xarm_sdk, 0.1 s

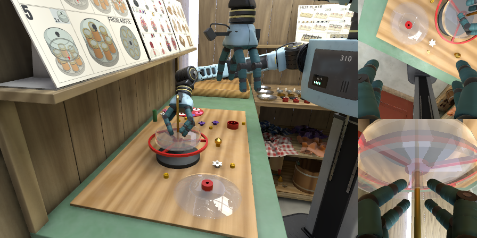R 636 -86 117, 32 60 -73, -88 48 1, 28, tips 19 -22 130, 19 22 131, -19 21 131, -19 -21 131. L 517 77 316, 0 0 -100, 0 -100 0, 112, tips 19 66 131, 19 -66 131, -19 -66 131, -19 66 131. Base. Camera 795 584 427, -22 -91 -36, -97 24 -1
right.set_servo_cartesian([636.3, -86.2, 117.4, 179.6, 42.8, -119.1])
right.set_gripper_position(213)
right.move_thumb(18.7, -22.1, 130.5)
right.move_index(18.6, 22.1, 130.5)
right.move_middle(-18.6, 21.1, 130.9)
right.move_ring(-18.6, -21.3, 131.0)
left.set_servo_cartesian([516.6, 77.4, 315.8, -179.9, 0.1, 0.0])
left.set_gripper_position(850)
left.move_thumb(18.6, 66.1, 131.0)
left.move_index(18.6, -66.1, 131.0)
left.move_middle(-18.6, -66.1, 131.0)
left.move_ring(-18.6, 66.1, 131.0)
base.move(0.0, 0.0, 0.0)

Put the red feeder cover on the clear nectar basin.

right.set_servo_cartesian([635.7, -87.2, 122.0, 179.6, 42.8, -119.1])
right.set_gripper_position(212)
right.move_thumb(18.7, -21.8, 130.5)
right.move_index(18.6, 22.2, 130.4)
right.move_middle(-18.6, 21.2, 130.8)
right.move_ring(-18.6, -21.5, 130.9)
left.set_servo_cartesian([516.7, 77.5, 315.8, -179.9, 0.1, 0.0])
